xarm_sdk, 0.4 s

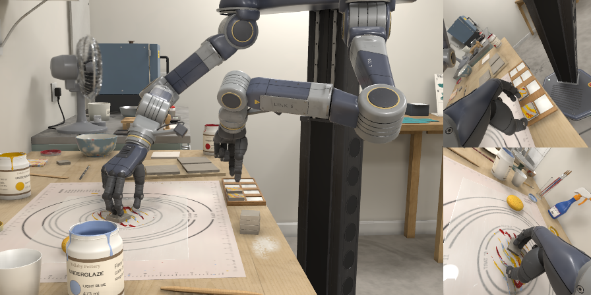R 576 -76 884, 2 1 -100, 97 26 2, 48, tips 15 15 124, 24 79 125, 7 78 125, -10 40 66, -22 39 59. L 321 19 935, 0 0 -100, 66 75 0, 46, tips 15 -17 124, 24 -77 125, 6 -77 125, -10 -40 66, -22 -39 59. Base. Camera 1186 841 1206, -69 -70 -17, -71 70 0
right.set_servo_cartesian([575.7, -76.0, 884.0, 178.7, 0.0, 104.9])
right.set_gripper_position(426)
right.move_thumb(15.3, 15.2, 124.3)
right.move_index(24.1, 78.6, 125.2)
right.move_middle(6.5, 78.0, 124.8)
right.move_ring(-9.7, 40.3, 66.1)
right.move_little(-21.6, 39.3, 59.4)
left.set_servo_cartesian([321.4, 18.8, 935.2, 179.9, -0.1, 138.6])
left.set_gripper_position(404)
left.move_thumb(14.8, -16.8, 124.3)
left.move_index(23.8, -77.3, 125.4)
left.move_middle(6.4, -77.4, 125.1)
left.move_ring(-10.1, -40.3, 66.1)
left.move_little(-21.7, -39.5, 59.3)
base.move(0.0, 0.0, 0.0)

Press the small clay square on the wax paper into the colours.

right.set_servo_cartesian([591.8, -70.6, 891.0, 179.9, 0.0, 104.9])
right.set_gripper_position(422)
right.move_thumb(15.5, 15.3, 124.4)
right.move_index(23.8, 77.2, 125.4)
right.move_middle(7.1, 77.7, 126.3)
right.move_ring(-9.7, 40.3, 66.3)
right.move_little(-21.3, 39.3, 58.8)
left.set_servo_cartesian([322.2, 18.7, 935.1, 179.9, -0.1, 138.6])
left.set_gripper_position(401)
left.move_thumb(14.9, -16.9, 124.4)
left.move_index(23.8, -77.5, 125.5)
left.move_middle(6.4, -77.0, 125.3)
left.move_ring(-10.1, -40.3, 66.2)
left.move_little(-21.5, -39.5, 59.3)
base.move(-0.1, 0.1, 0.0)
